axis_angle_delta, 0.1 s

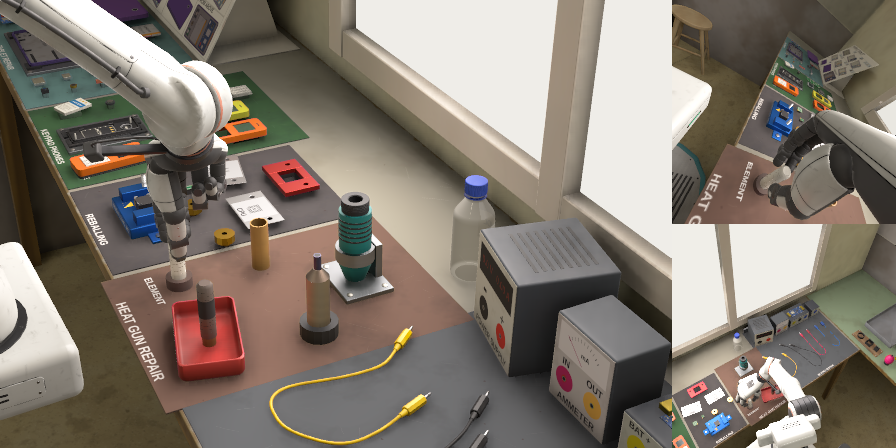R 364 22 78, 0 0 -100, 26 96 0, 27, tips 21 41 177, 33 89 178, 9 90 178, -14 57 93, -30 56 85. Camera -26 -1165 844, 41 75 -52, 88 -48 -1

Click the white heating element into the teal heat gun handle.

position: -0.1 0.0 -0.3; rotation: -0.12 -0.99 -0.06 0.2; gripper: 1.9; thumb: 0.0 0.3 0.0; index: 0.0 -0.5 0.0; middle: 0.0 -0.5 0.0; ring: 0.0 0.0 -0.1; little: 0.0 0.0 0.0
